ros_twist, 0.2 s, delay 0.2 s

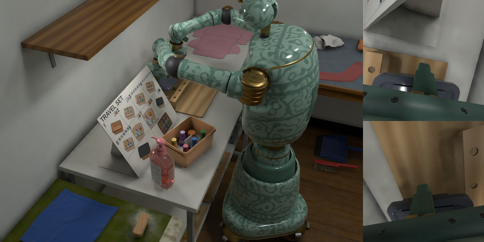R 593 -196 873, 12 0 -99, -99 2 -12, 0. L 597 49 880, 11 31 -94, 99 -2 11, 0. Base. Camera -84 1401 1898, 29 -72 -63, -93 -36 -2

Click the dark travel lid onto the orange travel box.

right_twist: {linear: {x: -0.180, y: 0.028, z: 0.022}, angular: {x: -0.01, y: -0.01, z: -0.19}}
right_gripper: {position: 0.000}
left_twist: {linear: {x: -0.138, y: 0.029, z: 0.023}, angular: {x: 0.02, y: 0.01, z: -0.18}}
left_gripper: {position: 0.000}
cmd_vel: {linear: {x: 0.000, y: 0.000}, angular: {z: 0.00}}
